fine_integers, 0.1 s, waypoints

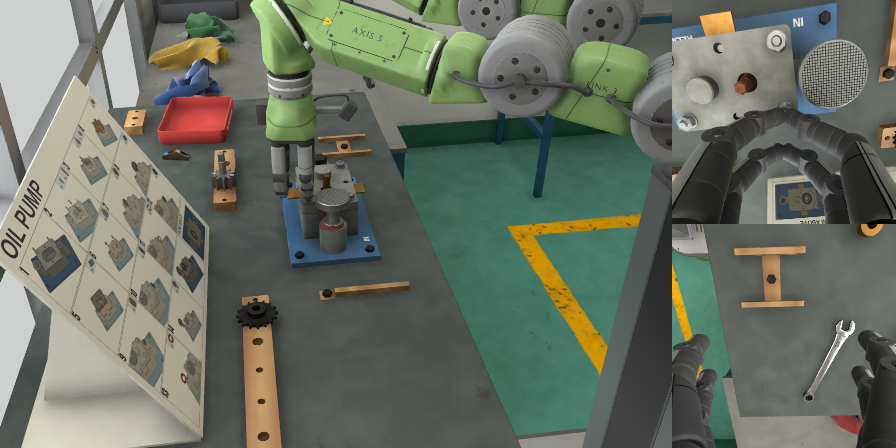R 445 -432 111, 0 0 -100, 100 1 0, 126, tips 18 -74 147, 18 74 146, -18 74 147, -18 -75 147. L 539 -66 92, 0 0 -100, 15 99 0, 0, tips 18 7 146, 18 -6 147, -18 -5 146, -18 4 146. Base. Camera 584 834 606, -10 -84 -54, -99 12 -2
44479,-43233,11074,-22095,-22298,39,12610,1835,-7409,14684,1842,7393,14646,-1842,7357,14662,-1842,-7453,14679,53947,-6638,9197,2319,31320,-65,0,1839,671,14630,1842,-643,14659,-1842,-537,14575,-1842,445,14592,0,0,0

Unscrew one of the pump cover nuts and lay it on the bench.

44366,-43222,11086,-22098,-22300,32,12610,1836,-7428,14598,1842,7353,14667,-1842,7449,14685,-1842,-7444,14686,53451,-7383,8997,10515,29621,-79,994,1834,1283,14715,1842,-1394,14683,-1842,-1166,14677,-1842,1187,14704,3,10,0
